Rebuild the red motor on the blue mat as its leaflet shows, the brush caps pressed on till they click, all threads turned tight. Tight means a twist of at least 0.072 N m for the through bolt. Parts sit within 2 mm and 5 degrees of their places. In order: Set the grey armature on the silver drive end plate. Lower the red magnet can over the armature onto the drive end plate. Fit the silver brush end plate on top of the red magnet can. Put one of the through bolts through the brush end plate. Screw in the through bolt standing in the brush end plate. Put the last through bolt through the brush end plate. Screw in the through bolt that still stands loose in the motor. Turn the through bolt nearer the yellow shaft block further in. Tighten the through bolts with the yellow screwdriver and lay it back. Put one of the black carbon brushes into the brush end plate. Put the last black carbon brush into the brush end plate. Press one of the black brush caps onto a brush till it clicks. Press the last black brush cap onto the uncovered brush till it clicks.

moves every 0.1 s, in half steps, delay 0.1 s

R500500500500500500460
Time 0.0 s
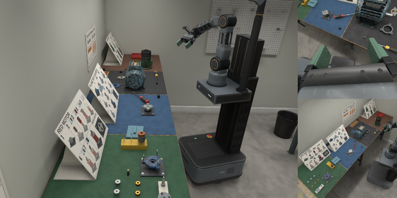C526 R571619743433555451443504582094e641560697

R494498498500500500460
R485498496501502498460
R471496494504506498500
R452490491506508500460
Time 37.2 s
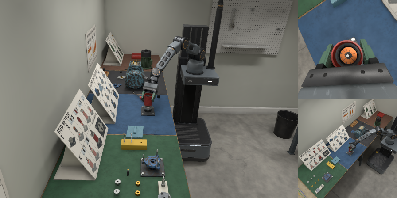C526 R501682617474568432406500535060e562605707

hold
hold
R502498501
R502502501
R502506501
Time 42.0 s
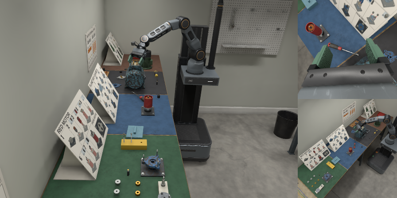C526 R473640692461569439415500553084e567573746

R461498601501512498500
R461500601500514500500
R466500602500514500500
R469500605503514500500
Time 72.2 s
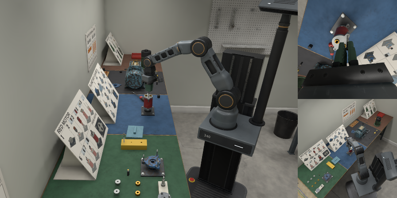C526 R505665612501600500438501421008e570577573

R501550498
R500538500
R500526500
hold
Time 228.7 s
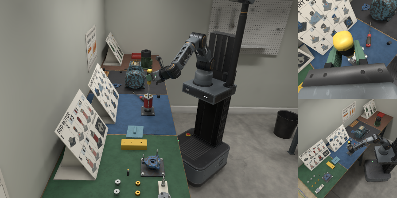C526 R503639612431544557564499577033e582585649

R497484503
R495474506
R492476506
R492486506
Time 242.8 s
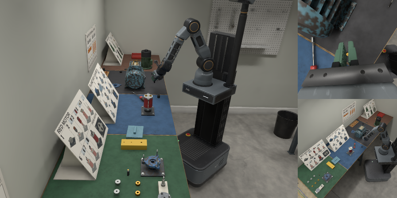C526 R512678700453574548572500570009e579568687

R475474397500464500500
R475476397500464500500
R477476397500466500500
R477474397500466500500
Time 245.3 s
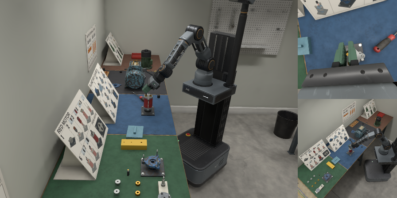C526 R495668621433574501502500600009e578576665

R500510500
R499512502
R499514502
R499510502500500500500
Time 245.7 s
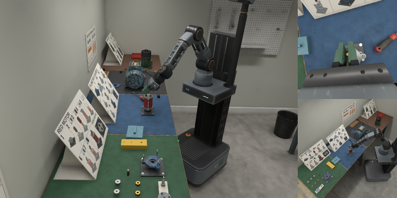C526 R496670621433574501502500600009e577577664

R499508502
R499504502
hold
hold
R499500502500500500510
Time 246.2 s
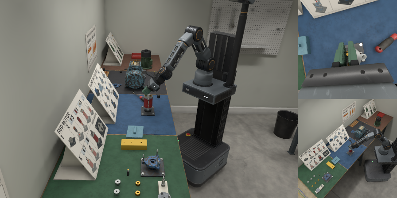C526 R496671621433575500501501600009e577577664

R499500502500500500508
hold
hold
hold
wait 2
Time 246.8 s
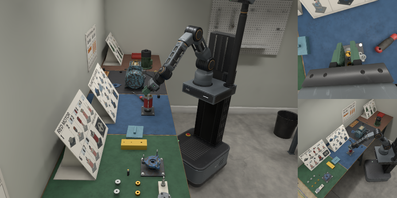C526 R495671621433575501502501600017e577577664

hold
hold
hold
hold
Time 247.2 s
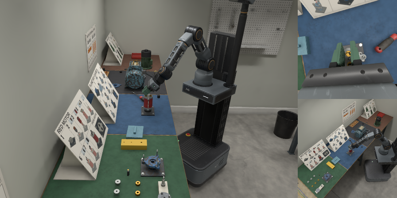C526 R495671621433574501502500600017e577577664

hold
R506492500
R512480502500500500509
R512460508500502500500
R507446516500508500500
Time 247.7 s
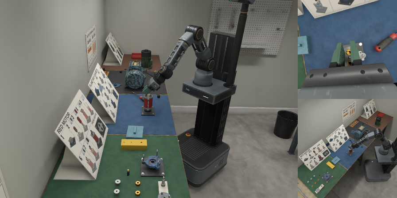C526 R497666622433574501502501600017e579575666

R487450531500518500500
R464462543502528501500
R455474543502530501500
R460478537502526501500
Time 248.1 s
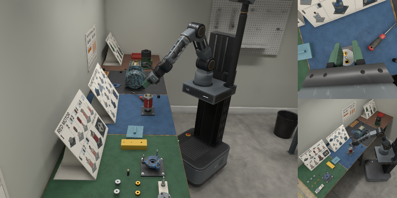C526 R493658629434574511517500599026e579573669

R474484525500518500500
R484490515500510500500
R492496506
R499500502500502500500
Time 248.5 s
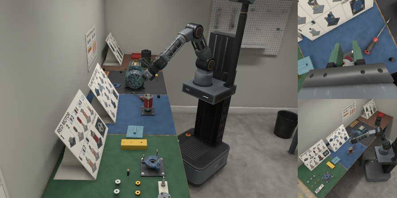C526 R487655634436574519529500596026e578574669

R500500500
hold
B499500501
B495500508
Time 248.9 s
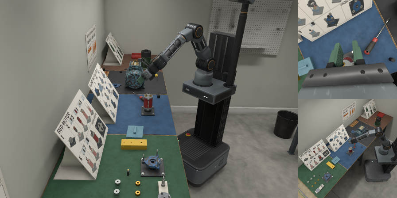C526 R487655634436574520529500596026e578574669

B488500520
B480499536
R503498500 B472499549
R504498498 B466498558
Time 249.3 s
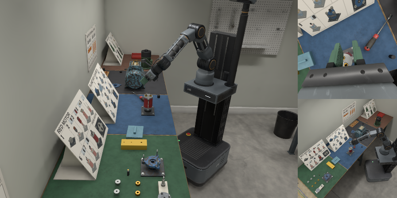C526 R501655626434574513520500598026e588574671

B461498565
B459497569
R500500500 B458497570
B459497568
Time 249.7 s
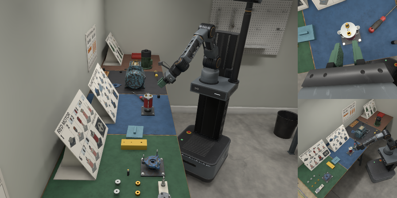C526 R529655617433574501501500600026e608574677

B462498562
B466498555
B472499546
R497500500 B480499534
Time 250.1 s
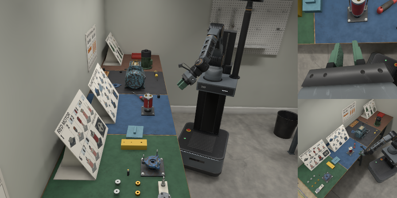C526 R559655613434574488482500598026e624574686

B488499520
R497502500
R497502500 B504500500
B511500500
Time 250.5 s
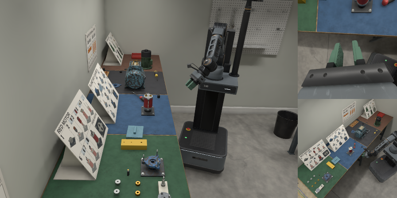C526 R566655613434574485477500597026e626574688

B518500503
B525500504
B531500506
B537500507
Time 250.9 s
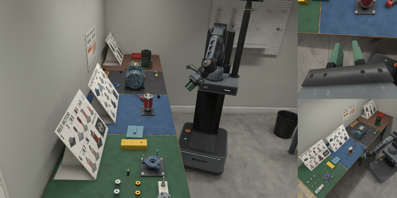C526 R564655604435574485477500597026e624574678

B542500508
B547500507
B552500507
B557500507
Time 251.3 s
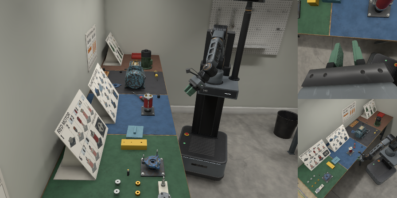C526 R561655584435574483475500597026e619574658

B561500508
B564501508
B566501509
B569501507
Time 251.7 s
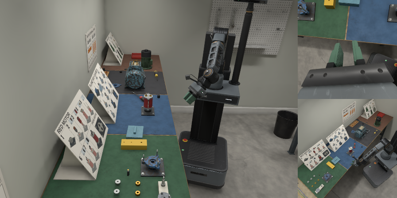C526 R556655555435574482473500596026e613574630

B570500507
B570501507
B571501509
B570501508
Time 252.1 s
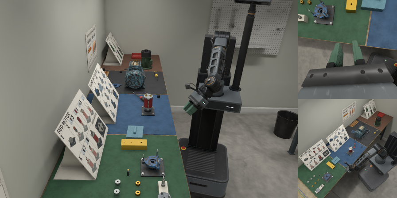C526 R552655519436574480470500595026e607574599

B569500506
B568500507
B565501508
B562501508
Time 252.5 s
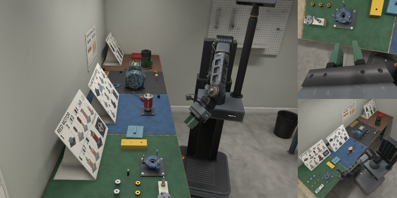C526 R548655487436574479468500595026e601574569

B559500505
B554500504
B549500506
B544500506
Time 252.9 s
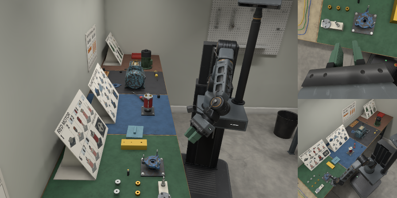C526 R546655462437574478467500594026e597574544

B539500505
B533500505
B527500504
B521500502
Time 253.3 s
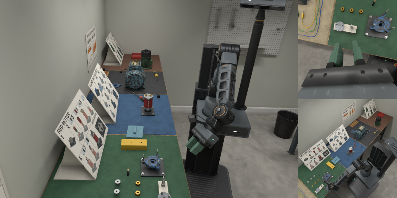C526 R545655446437574477465500594026e595574529

B514500501
B507500501
hold
hold
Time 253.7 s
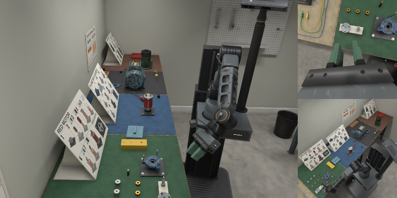C526 R545655442437574476465500594026e595574525

hold
hold
R490504502500504500500 B500500500
R478512507500510500500
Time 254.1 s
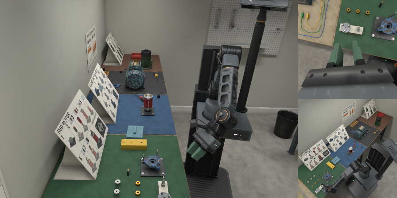C526 R545655443437574477465500594026e595574525

R459522515500518500500
R441530520499526502500
R430540524499532502500
R423544526502534501500
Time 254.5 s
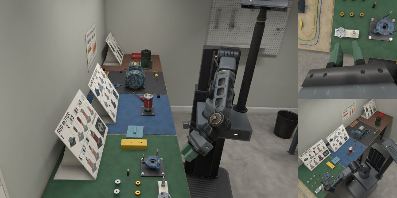C526 R534661446434574487481500598026e590579520

R419544528502536501500
R417544529499536502500
R417544529499536502500
R417544529500536503500
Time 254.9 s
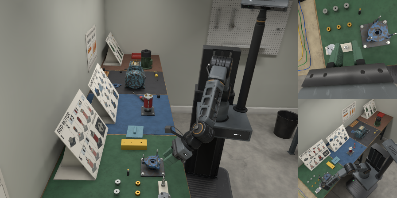C526 R516671453432573506508500600026e580589514

R417546529502534501500
R420546529502534501500
R424542527500532503500
R434538522499528502500
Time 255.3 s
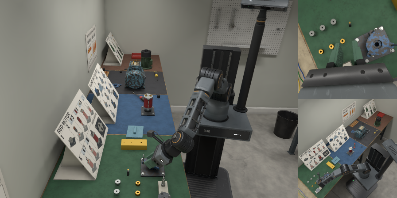C526 R498681460436572524535500594026e568604509

R452526517499520502500
R471516509502512501500
R486506504502506501500
hold
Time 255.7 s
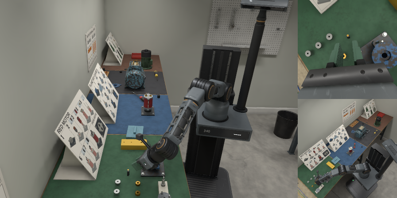C526 R489686463439572533547500588026e563612508

hold
hold
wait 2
R496504502
R490510505
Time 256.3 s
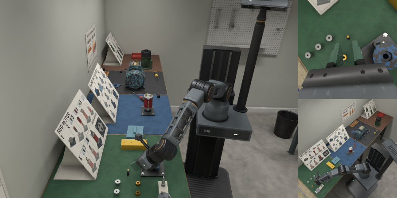C526 R488686463439572533548500588026e563612508

R482520511
R476528513
R471532515
R470534517
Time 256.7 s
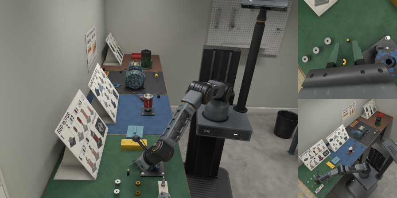C526 R484691465439572533548500588026e560617509

R471532515
R474532515
R481524510
R488512505
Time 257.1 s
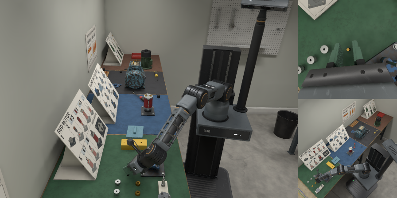C526 R478699469439572533548500588026e557623509

R495506503
hold
hold
R500498500500500500474
hold
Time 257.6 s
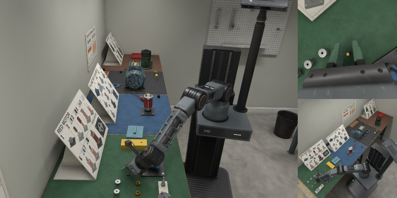C526 R477700469439572533548500588026e556623510

hold
hold
hold
hold
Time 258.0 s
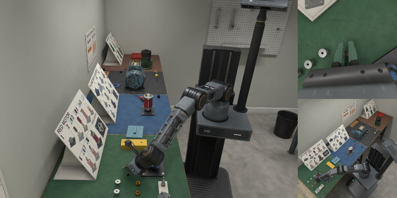C526 R477700469439572533548500588009e556623510

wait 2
R500488500
R502472501
R504456511498498496500
R506448524499494489500
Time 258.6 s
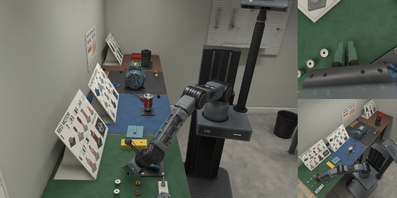C526 R477694470439573532547500588009e557618511

R509460539497490479500
R513480553496486471500
R514490564493486468500
R517488570489484470500
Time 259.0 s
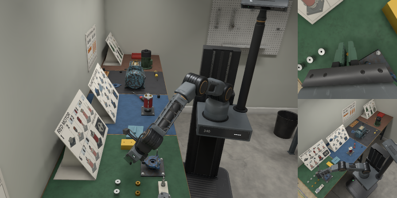C526 R480688481452584524538495593009e556602520

R519486576485482471500
R519486582481484476500
R519484589477486481500
R519480595476486488500
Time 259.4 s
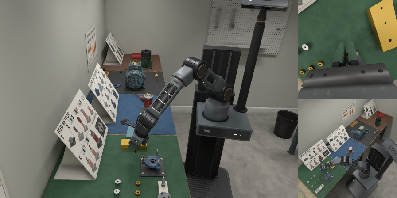C526 R483685497465593508526501596009e558587535

R518478599476488498500
R516480598478492505500
R515480597482496511500
R514478598487500515500
